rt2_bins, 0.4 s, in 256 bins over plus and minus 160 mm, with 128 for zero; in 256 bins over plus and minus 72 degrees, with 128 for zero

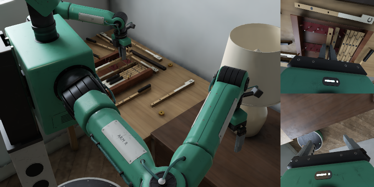R 417 -479 1058, 0 0 -100, 0 -100 0, 110. L 497 402 864, -1 0 -100, 17 -98 -1, 11. Base. Camera -147 -1037 1824, 36 71 -61, 87 -49 -5

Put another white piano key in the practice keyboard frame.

0 128 128 128 128 128 128 0 128 128 125 128 128 128 254 128 128 128
